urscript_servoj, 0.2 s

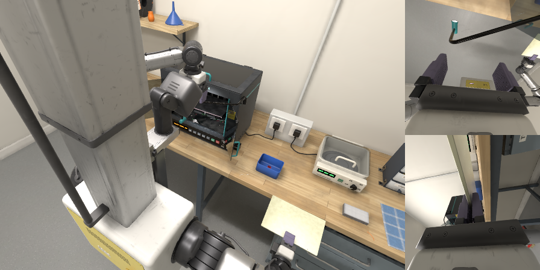R joints 21 92 -82 131 -70 -68 48, 358 -433 30, 100 -1 1, 1 0 -100, 5. L joints 130 27 -97 85 125 -104 60, 487 122 427, 0 0 -100, 0 -100 0, 94. Torso joints 223. Base. Camera -183 -308 897, 66 37 -65, 52 -86 5
servoj([0.3699, 1.6078, -1.4233, 2.2826, -1.2271, -1.1878, 0.8299]) # right
rq_move(242) # right
servoj([2.2736, 0.4732, -1.7000, 1.4756, 2.1797, -1.8215, 1.0396]) # left
rq_move(0) # left
set_torso([0.223])
set_base([0.000, 0.000, 0.0000])

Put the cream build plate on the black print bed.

servoj([0.3695, 1.6004, -1.4236, 2.2843, -1.2309, -1.1979, 0.8244]) # right
rq_move(255) # right
servoj([2.2740, 0.4758, -1.7004, 1.4759, 2.1788, -1.8231, 1.0374]) # left
set_base([0.000, 0.040, 0.0000])
